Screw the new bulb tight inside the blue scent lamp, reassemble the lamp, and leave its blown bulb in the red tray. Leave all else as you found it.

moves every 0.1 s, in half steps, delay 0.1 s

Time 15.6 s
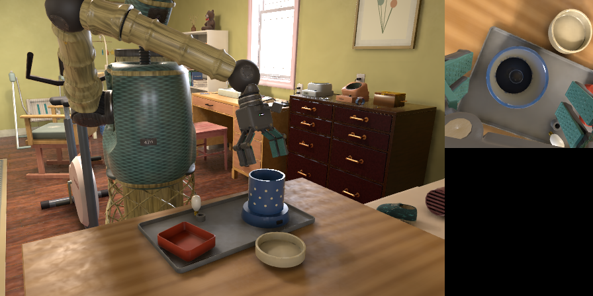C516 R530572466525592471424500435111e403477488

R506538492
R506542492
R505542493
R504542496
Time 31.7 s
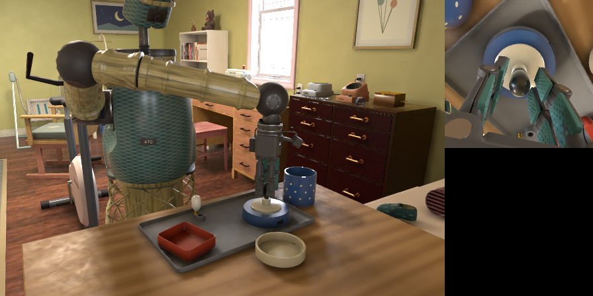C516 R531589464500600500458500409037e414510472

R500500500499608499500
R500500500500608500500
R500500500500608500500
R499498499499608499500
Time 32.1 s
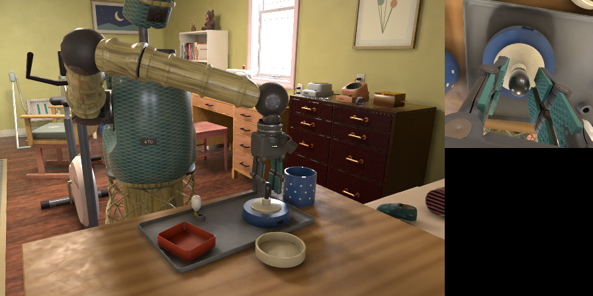C516 R531589464500600500405500468037e415503476

R497498500499610501500
R499500501499610501500
R501500501499610499500
R500498500499608499500
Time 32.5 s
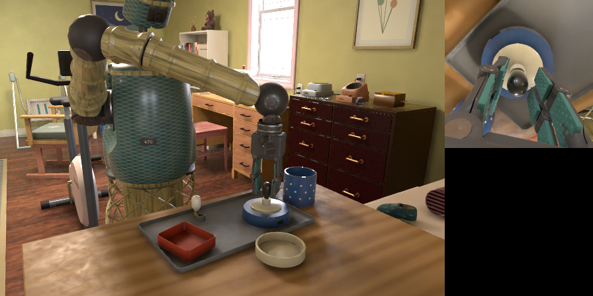C516 R531589464499600500412500548037e419494482

R499498499500608500500
R500500500500598500500
R500500500500578500500
R500500500500550500500
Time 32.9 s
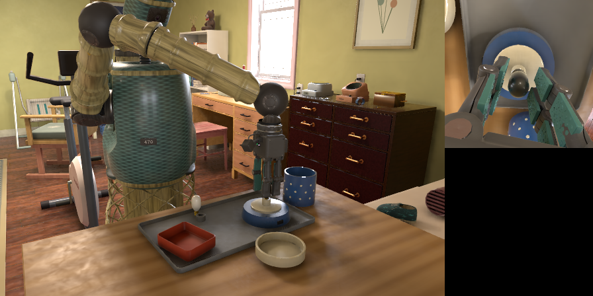C516 R531589464500600500472500596037e423486490

R500498500500522500500
hold
hold
R500500500499500501481
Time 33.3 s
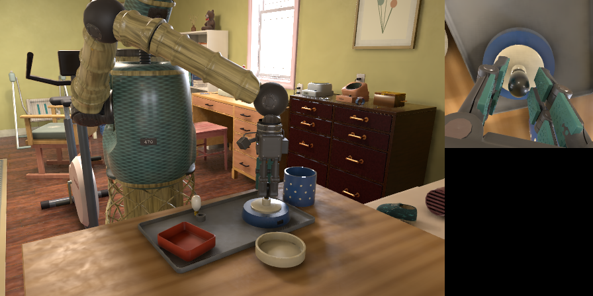C516 R531589464500600500495500600037e425484492

hold
hold
hold
R500500500501496499500
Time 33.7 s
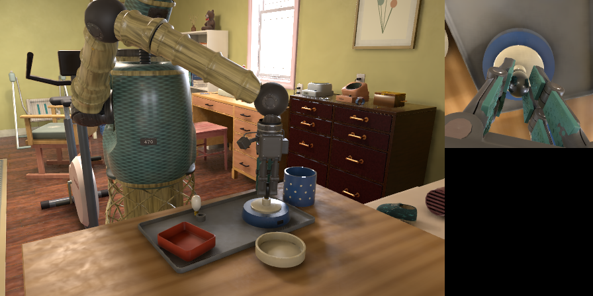C516 R531589464499600500495500600023e425483493

R500502500501474499493
R500502500500448500504
R500504500500422500500
R501506501503400500500e478536463
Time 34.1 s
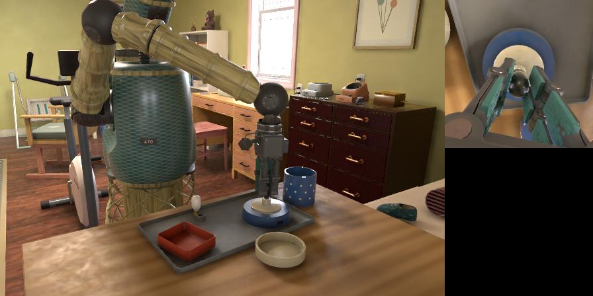C516 R531589464500600500476500597022e424485490

R501506501503392500500
R500504503503390500500
R500504503503388500500
R500504503503388500500
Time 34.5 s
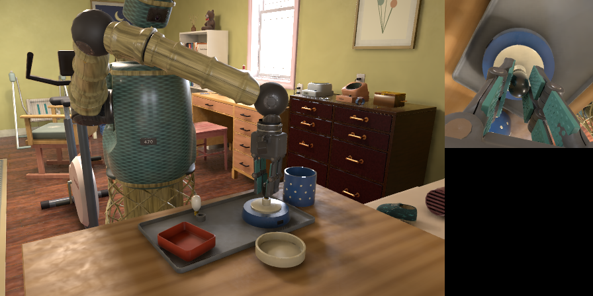C516 R531589464500600499415500553022e419493483

R500504503501390501500
R500504506501390501500
R498504504503390503500
R498504504503390503500
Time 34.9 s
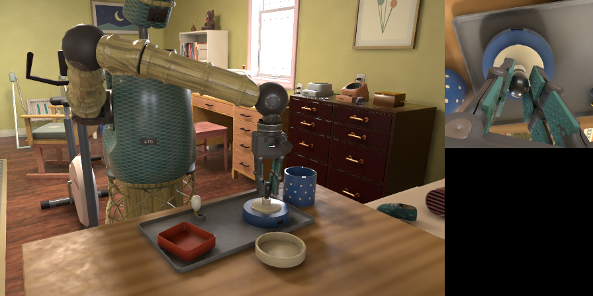C516 R531589464500600499404500473022e415502476

R500504503503392503500
R500504503501394501500
R500504503501394501500
R499504501501394501500
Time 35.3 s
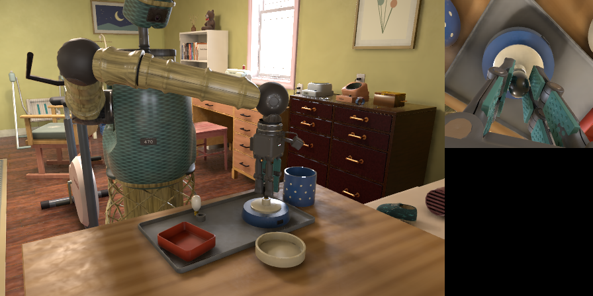C516 R531589464500600499453499412022e413511472

R499502501501394501500
R499502501501396501500
R499502501501394501500
R499502501501394501500
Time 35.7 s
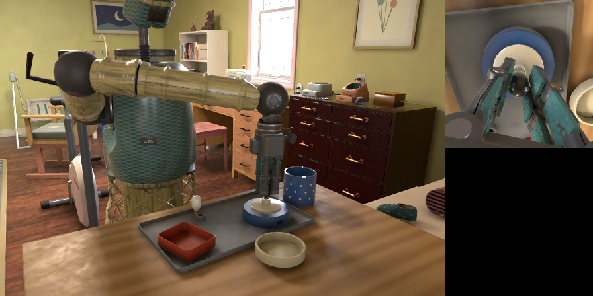C516 R531589464500600499529499404022e412517469

R500502500501396501500
R500502500501396501500
R500502500501394501500
R500502500501394501500
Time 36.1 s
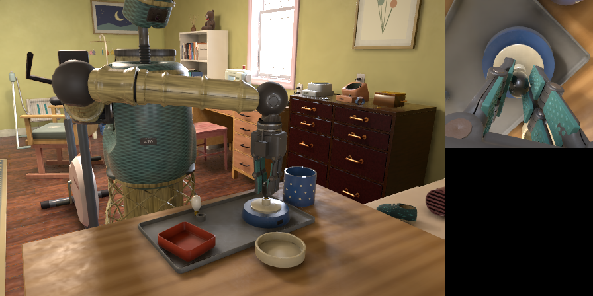C516 R531589464501600500588499453022e411523467

R501502499500394503500
R501502499500394503500
R503502500501396501500
R503500500501396501500
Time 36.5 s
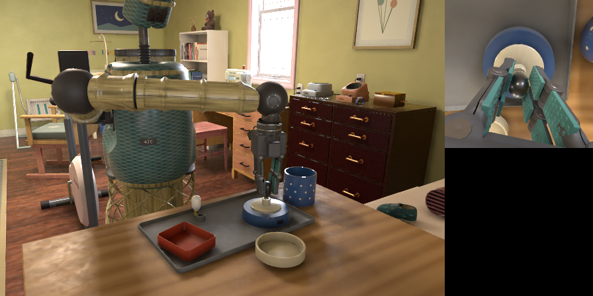C516 R531589464500600500595500530022e411528465

R501498501499400501500
R501498501500416500500
R501496501500438500514
R501496501499468501500
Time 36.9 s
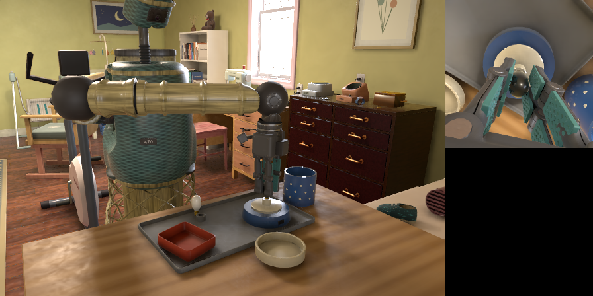C516 R531589464500600500553500585022e411532465

hold
hold
R500500500500508500500
R499500501500530500500
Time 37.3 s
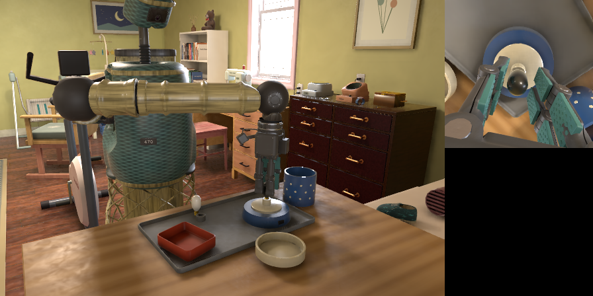C516 R531588464500600500540501591036e412532465

R500500503500556500500
R500500500500580500500
R500500500499596499500
R500498500499602499500
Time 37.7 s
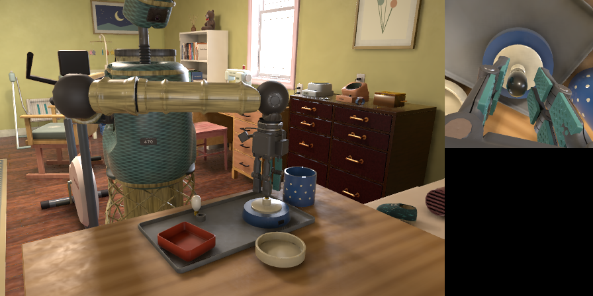C516 R531589464499600500572501569036e412530465

R500498500500604500500
R500500500500604500500
R500500500499604499500
R500500500499604499500
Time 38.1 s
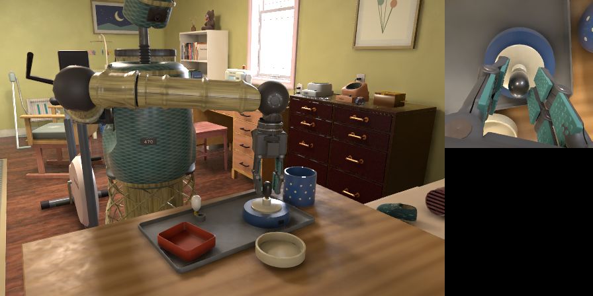C516 R531588464499600500600501498036e412525466

R500500500499604499500
R500498500499604499500
R499498501500602500500
R500498500501602499500
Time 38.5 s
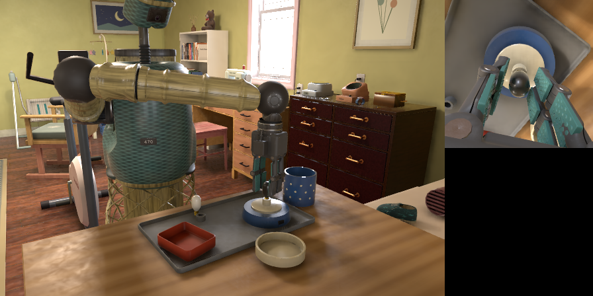C516 R531588464500600499569500428036e412520468

R500500500499604499500
R500500500499604499500
R500500500500604500500
R499500499500604500500
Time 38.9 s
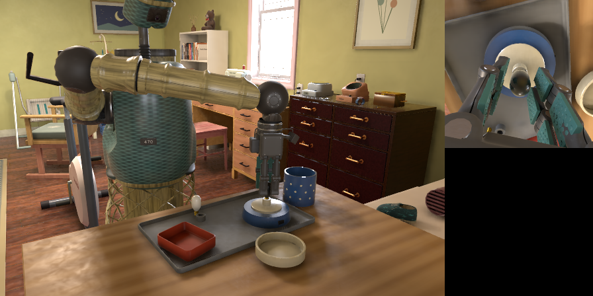C516 R531588464500600500499500400036e413513470

R500500500499604499500
R499498501499604499500
R500498500500608500500
R500500500500610500500
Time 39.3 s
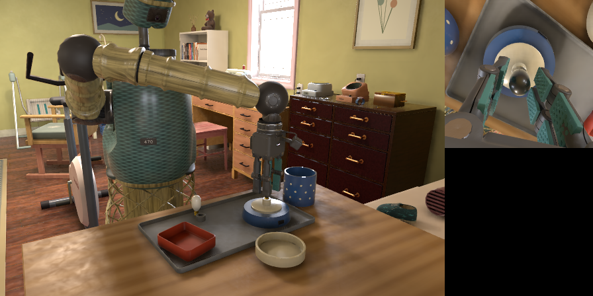C516 R531588464500600500428500430036e414506474

R500500500499608501500
R499498501499608499500
R500498500499608499500
R500500500500610500500
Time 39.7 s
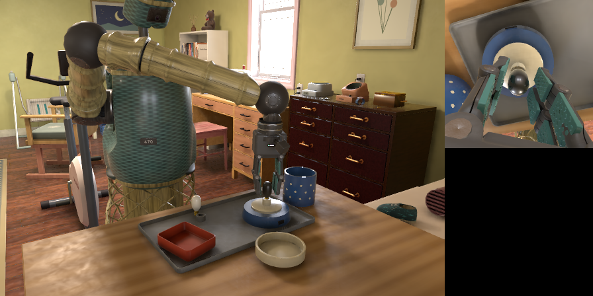C516 R531588464500600500400500505036e416498479

R500500500500610500500
R499500499499608501500
R499498501499608501500
R500500500499600499500
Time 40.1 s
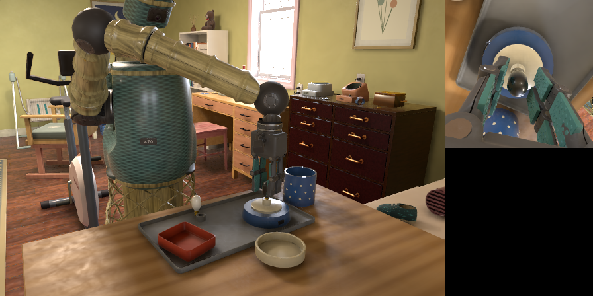C516 R531588464500600500436500577036e421490486

R500500500499580499500
R500500500500554500500
R500498500500524500500
hold
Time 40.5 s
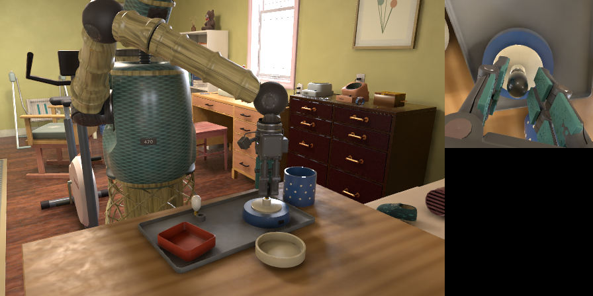C516 R531588464500600500492500600036e424484492

R499500499500500500500
R500500500
R501500501500500500495
R503502500
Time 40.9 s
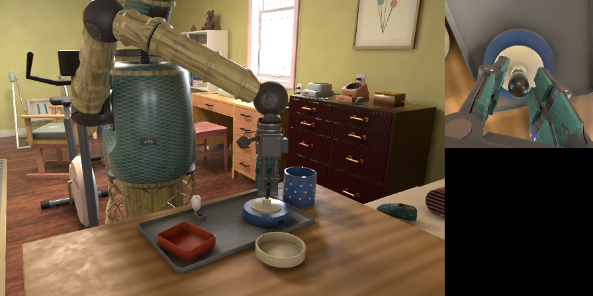C516 R531588464500600500494500600036e424483493

R501502499500500500482
hold
hold
hold
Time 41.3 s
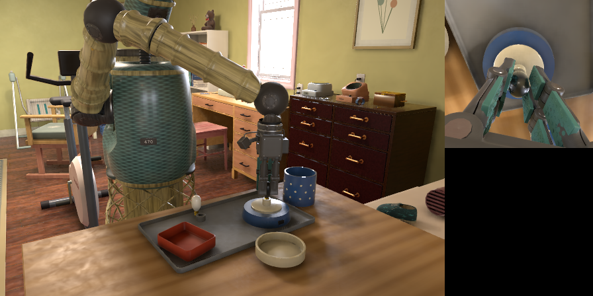C516 R532589464500600500494500600022e425484492

R500500500500488500494
R500502500500464500500
R500504500500438500500
R500504500501412501500
